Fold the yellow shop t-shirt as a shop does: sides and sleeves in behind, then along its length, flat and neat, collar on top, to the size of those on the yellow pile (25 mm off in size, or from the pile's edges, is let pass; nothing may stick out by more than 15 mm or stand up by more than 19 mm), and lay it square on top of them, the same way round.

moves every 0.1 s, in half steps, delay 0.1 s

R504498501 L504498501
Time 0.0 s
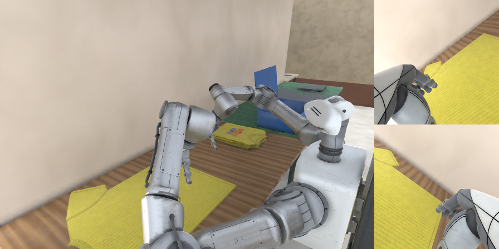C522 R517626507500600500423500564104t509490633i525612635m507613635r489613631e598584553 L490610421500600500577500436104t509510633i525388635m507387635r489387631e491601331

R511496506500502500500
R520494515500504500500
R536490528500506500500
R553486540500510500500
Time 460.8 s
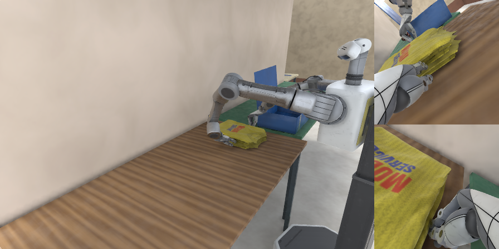C522 R622678677498598483427510567000t519553633i528556636m506543631r489551631e723593665 L560687600507599509439511422039t531395601i529345604m504335611r481343606e554565537

Rt503528484 Lm500499499
Rt503528484
Rt503528484
Rt503528484
Rt503528484
Rt503528484
Rt503528484 Lm500499499
Rt503528484
Rt503528484
Rt503528484
Rt503528484
Rt503528484 Lm500499498
R502498500t503526485i492479490m500500499r500502500 L500500498
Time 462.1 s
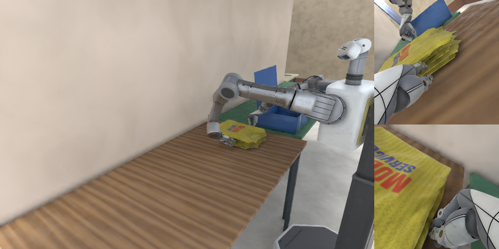C522 R622678677498598483427510567000t519553633i528556636m506543631r489551631e723593665 L560687600507599509439511422039t531395601i529345604m504334610r481343606e554565537

R507498505t500509494i495490495m501510502r500509501 L497500493
R512496512t497486501i497507499m502523505r500517501 L494498489m501499499
R518490517t496475502i497517499m501530505r500519500 L489496482m500500501
R518482517m501522505 L485494480
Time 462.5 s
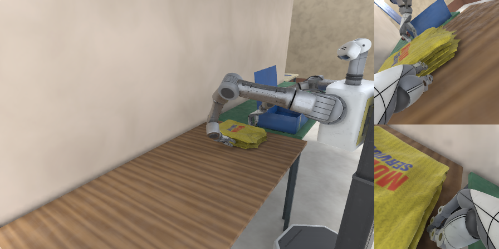C522 R623677679498598483427510567000t519550631i526561636m507553632r489563632e724593666 L559687598506599509439511422040t531395601i529345604m505333608r481343606e553565536

R516470515t497482502m499514501r500509499 L481490479m500501501
R511460508i500504500 L479486481m500501501
R506458501 L480482485
R503458494t500499500 L481482489
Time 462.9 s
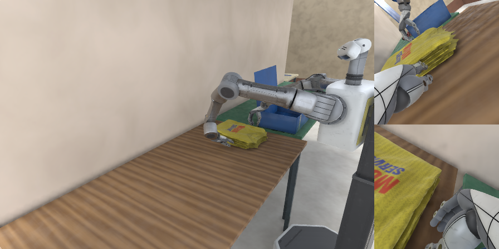C522 R626671682498598483427510567031t515527634i525574636m507574635r489575631e728590666 L554685594506599509439511422039t531395601i529345604m505334610r481343606e552564533

R501458490 L481482491
R500456490 L481480493500498498500
R501458490500502498500 L481480495502498498500
R500460488499502496500 L480480497
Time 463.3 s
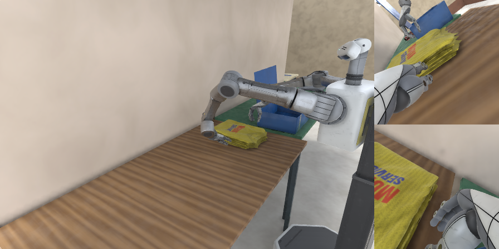C522 R626663681498598483427510567032t515527634i525575636m506575635r489575631e729585666 L551681593507599509439511421039t531395601i529345604m505334610r481343606e552562531

R500462486499504492500 L482480499
R500462484500506490500 L480478501502498498500
R501462482498506490500 L480478501
R501464480498506490500 L479478503
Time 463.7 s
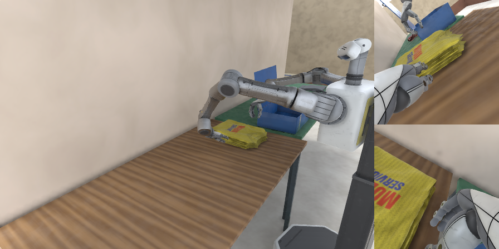C522 R626654678503598482430515570032t515527634i525575636m506575635r489575631e728580666 L545677593508599511440513421039t531395601i529345604m505334610r481343606e551560529

R503464478498508490500 L479478505
R504464476498506490500 L478476509502498500500
R504466472498506490500 L478474509502498498500
R502466472500506490500 L478474511
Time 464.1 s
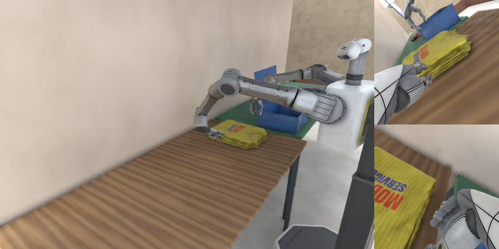C522 R627648674509598480434521573032t515527634i525575636m506575635r489575631e725575666 L541673594508599511441514421039t531395601i529345604m505334610r481343606e552559529

R502468472500506490500 L480476511
R504472474498506490500 L482478511502498500500
R503480478499504492500 L486482510
R502488484499502494500 L493488507
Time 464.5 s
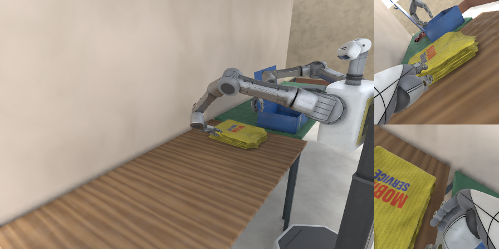C522 R627641668515597479440526575032t515527634i525575636m506575635r489575631e722570665 L536668597509599512441515420039t531395601i529345604m505334610r481343606e552558529

L498494502500500500500
R502496498
hold
hold
R501504494
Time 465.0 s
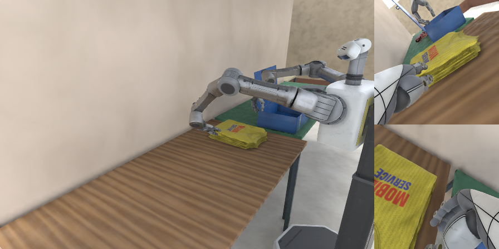C522 R627640667517596478441528576032t515527634i525575636m506575635r489575631e720568665 L535667598509599512442515420039t531395601i529345604m505334610r481343606e552558530

R498512490
R492520483
R491526478
R489530476
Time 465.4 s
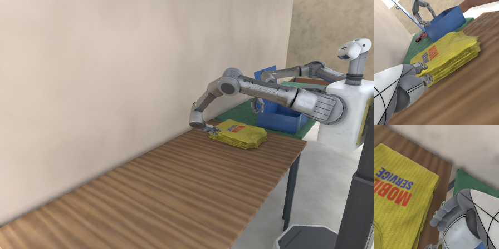C522 R627642665517596478441528576032t515527634i525575636m506575635r489575631e719570665 L535667598509599512442515420039t531395601i529345604m505334610r481343606e552558530

R490532474
R491532476
R491534476
R491534476
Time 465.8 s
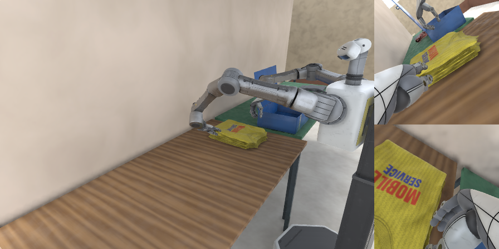C522 R624649660517596478441528576032t515527634i525575636m506575635r489575631e715573665 L535667598509599512442515420039t531395601i529345604m505334610r481343606e552558530

R491534478
R491534478
R493536481
R495534481
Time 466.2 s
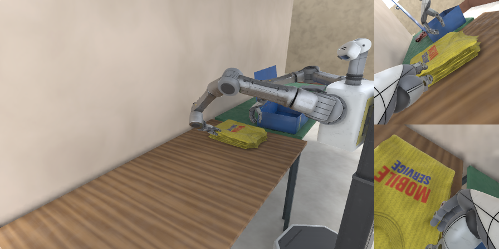C522 R622656656517596478441528576032t515527634i525575636m506575635r489575631e711577665 L535667598509599512442515420039t531395601i529345604m505334610r481343606e552558530

R494532483e478518497
R496524485e482514497
R500518490e488512498
R501516496
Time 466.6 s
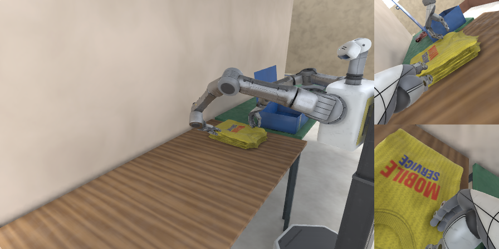C522 R620664652517596478441528576032t515527634i525575636m506575635r489575631e707581664 L535667598509599512442515420039t531395601i529345604m505334610r481343606e552558530

R502518498
R502516500
R502512498
R502506498
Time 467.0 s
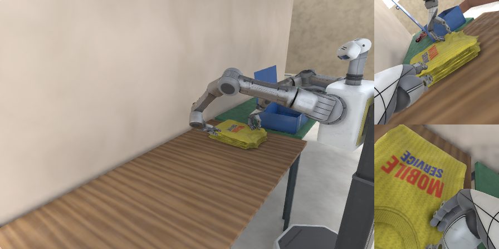C522 R620668652517596478441528576032t515527634i525575636m506575635r489575631e707583664 L535667598509599512442515420039t531395601i529345604m505334610r481343606e552558530

R502504498
R504502501
R508502503
R509502505
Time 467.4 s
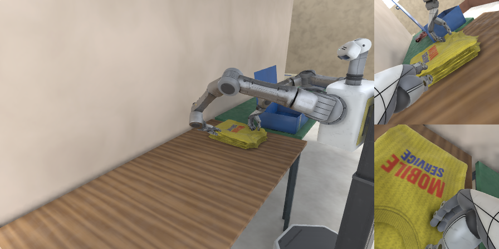C522 R620669652517596478441528576031t515527634i525574635m506574635r489575631e706583664 L535667598509599512442515420039t531395601i529345604m505334610r481343606e552558530

R509500507m500501501
R511500508i499502500
R511502508
R511502508
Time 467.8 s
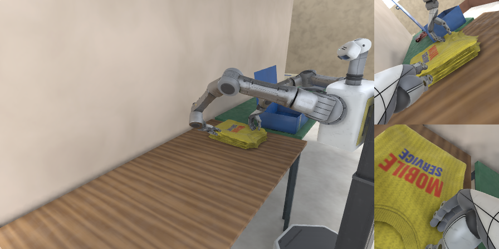C522 R620669653517596478441528576031t515527634i525574635m506574635r489575631e708583664 L535667598509599512442515420039t531395601i529345604m505334610r481343606e552558530

R511500506m500502500
R509500505i500502501
R509502505
R509502505
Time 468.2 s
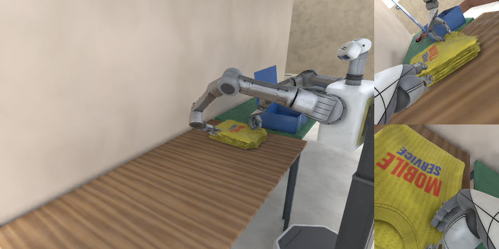C522 R622669654517596478441528576032t515527634i524575635m507575635r489575631e709583664 L535667598509599512442515420039t531395601i529345604m505334610r481343606e552558530

Ri500502500
hold
Rm500501501
hold
Ri500502501
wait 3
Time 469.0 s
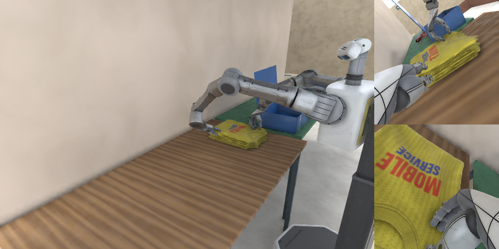C522 R622669654517596478441528576032t515527634i525575635m507575636r489575631e710583664 L535667598509599512442515420039t531395601i529345604m505334610r481343606e552558530

Ri500503500
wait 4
Ri501502501
Rm499501500
R504498501
R504494501
R504486501
R504480501i499502500
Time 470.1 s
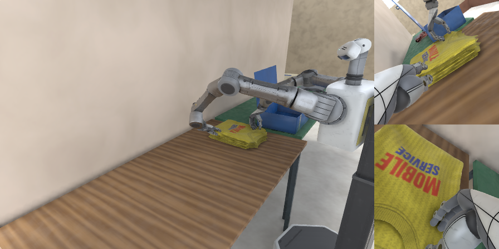C522 R623668655517596478441528576033t515527634i526575636m506575635r489575631e710583664 L535667598509599512442515420039t531395601i529345604m505334610r481343606e552558530

R504478501
R502478500i499499499m501499500
R504474503
R503468505i500498500
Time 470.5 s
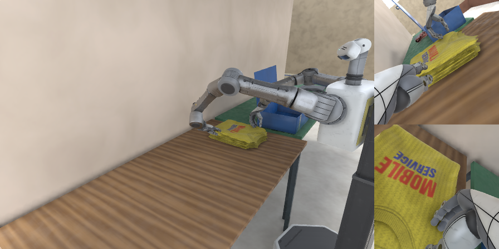C522 R623664655517596478441528576033t515526634i525576635m506575635r489575631e711580665 L535667598509599512442515420039t531395601i529345604m505334610r481343606e552558530

R505464507
R507462507
R506460511
R506462513
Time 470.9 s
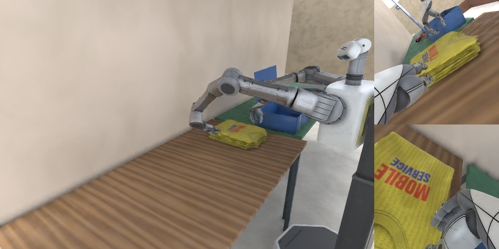C522 R624657657517596478441528576032t515526634i525575636m507575635r489575631e713577665 L535667598509599512442515420039t531395601i529345604m505334610r481343606e552558530

R508462515
R510462516
R509462518
R509464518
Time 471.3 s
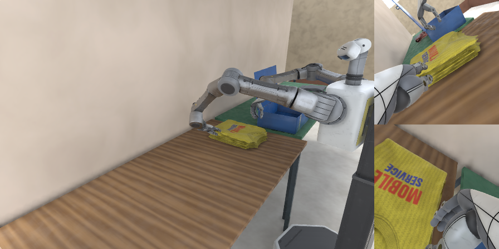C522 R625650660517596478441528576032t515526634i525575636m507575635r489575631e716573665 L535667598509599512442515420039t531395601i529345604m505334610r481343606e552558530

R511466520
R511468522
R509472520
R506480515
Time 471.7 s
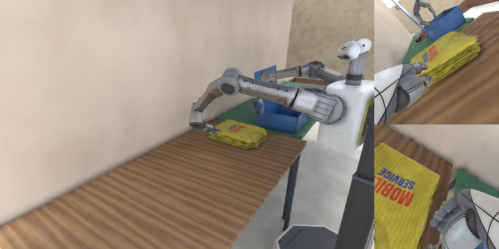C522 R627642665517596478441528576032t515526634i525575636m507575635r489575631e719569665 L535667598509599512442515420039t531395601i529345604m505334610r481343606e552558530

R505488507
hold
R502498498
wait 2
R503498494t499497500i500504500m500504500r500503500
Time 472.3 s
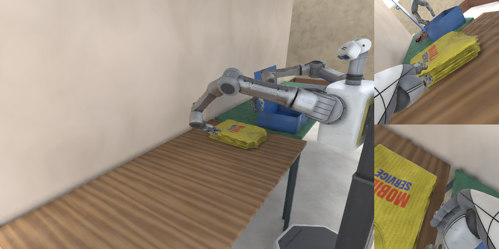C522 R627640667517596478441528576032t515526634i525575636m507575635r489575631e720568665 L535667598509599512442515420039t531395601i529345604m505334610r481343606e552558530

R504496486t499493500i500507500m500507500r500507500
R506494475t498490500i500510500m500510500r500510500
R507494465t498489500i500511500m500510500r500511500
R510492459t498490500i500510500m500510500r500510500
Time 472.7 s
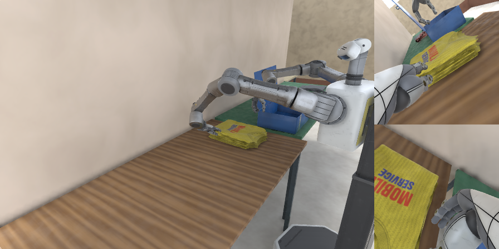C522 R628639664517596478441528576045t514520634i525581636m507582635r489582631e721568665 L535667598509599512442515420039t531395601i529345604m505334610r481343606e552558530

R511492455m500506500
R509492455
R508492457500500500500
R507494465
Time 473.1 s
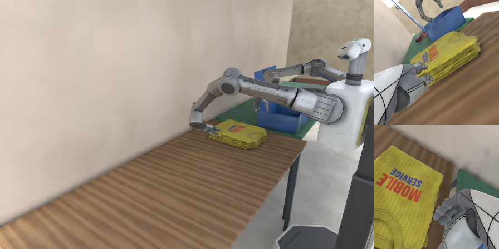C522 R630638654517596478441527576064t512511634i525591636m507591635r489592631e721566665 L535667598509599512442515420039t531395601i529345604m505334610r481343606e552558530

R508496475
R506496485
hold
hold
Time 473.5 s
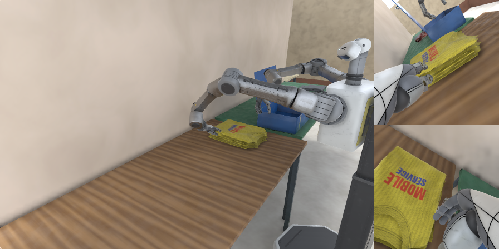C522 R631637649517596478441527576064t512510634i525591636m507591635r489592631e720565665 L535667598509599512442515420039t531395601i529345604m505334610r481343606e552558530

R502498498
R503498490t500497500i500503500m500504500r500503500
R509496483t499493500i500507500m500507500r500507500
R514494474t498490500i500510500m500510500r500510500
R517494466t498489500i500511500m500511500r500511500e498490498
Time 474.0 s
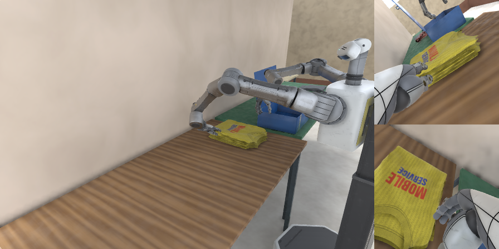C522 R631637648517596478441528576068t512509634i525593636m507593635r489594631e721565664 L535667598509599512442515420039t531395601i529345604m505334610r481343606e552558530

R518492460t498489500i500510500m500511500r500510500
R518492460t499490499i500509500m500511500r500510500
R518492460t499493499r500507500
R517492464i500503499
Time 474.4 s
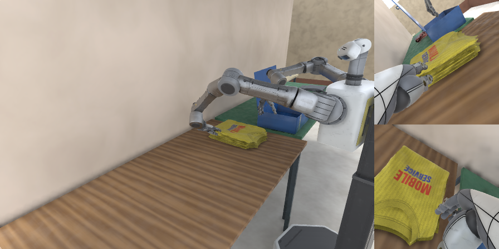C522 R635636640517596478441527576099t509493634i525609636m507609636r488609631e721562664 L535667598509599512442515420039t531395601i529345604m505334610r481343606e552558530

R514494472r500502500
R511496479i500503499
hold
R503498496
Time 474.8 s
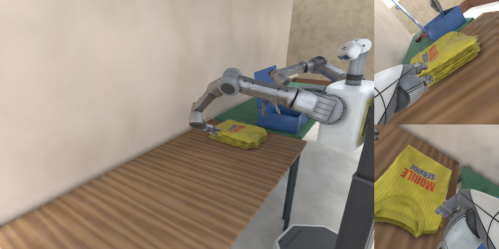C522 R638635634517596478441527576104t509490633i525609636m507612636r488613631e721561664 L535667598509599512442515420039t531395601i529345604m505334610r481343606e552558530

hold
hold
L497490493
L488482488
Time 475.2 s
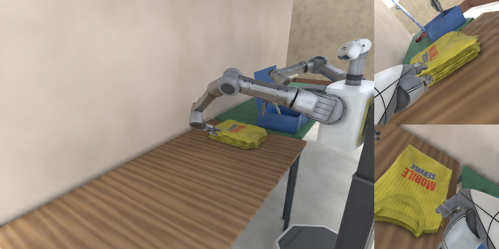C522 R638635633517596478441528576104t509490633i525610635m507612636r488613631e721561664 L535667598509599512442515420039t531395601i529345604m505334610r481343606e552558530

L477472478
R502498498 L470466473
L464460468
L462458468e498492490
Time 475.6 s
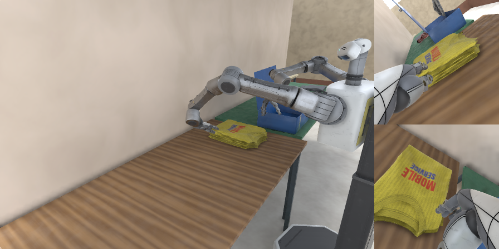C522 R638635633517596478441528576104t509490633i525610635m507612636r488613631e721561664 L530662594509599513442515420039t531395601i529345604m505334610r481343606e551556526

L462458468e499492492
L464458468
L464460468
L466462471
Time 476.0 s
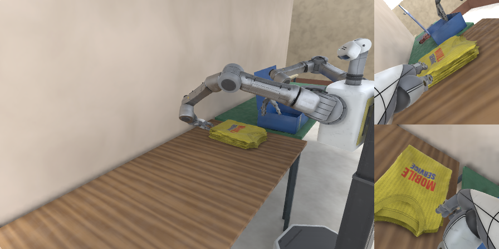C522 R638635633517596478441528576104t509490633i525610635m507612636r488613631e721561664 L521652587509599513442516420039t531395601i529345604m505334610r481343606e551553522

L475470476
L484480483
L493488493
L500494498
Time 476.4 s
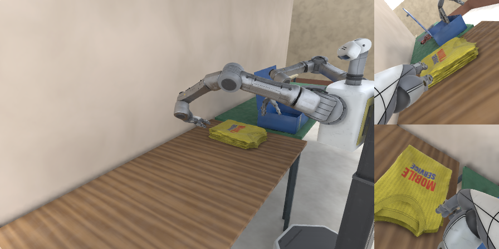C522 R638635633517596478441528576104t509490633i525610635m507612636r488613631e721561664 L515647582509599513442516420039t531395601i529345604m505334610r481343606e551551519

hold
hold
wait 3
L504498501
hold
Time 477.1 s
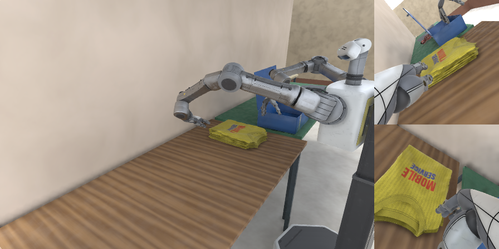C522 R638635633517596478441528576104t509490633i525610635m507612636r488613631e721561664 L515647582509599512442515420039t531395601i529345604m505334610r481343606e551551519

hold
hold
hold
hold
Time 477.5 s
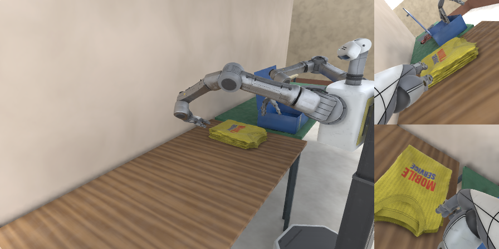C522 R638635633517596478441528576104t509490633i525610635m507612636r488613631e721561664 L515647582509599512442515420039t531395601i529345604m505334610r481343606e551551519

hold
hold
hold
hold
